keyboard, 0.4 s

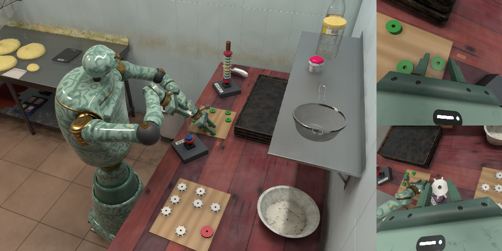R -50 981 1215, 73 68 13, 12 7 -99, 37. L 94 1279 1411, 69 71 -15, -21 0 -98, 47. Base. Camera 2120, -3 66 75, 100 4 0

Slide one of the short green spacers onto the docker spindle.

R> d3 r3 w53 i1 x4
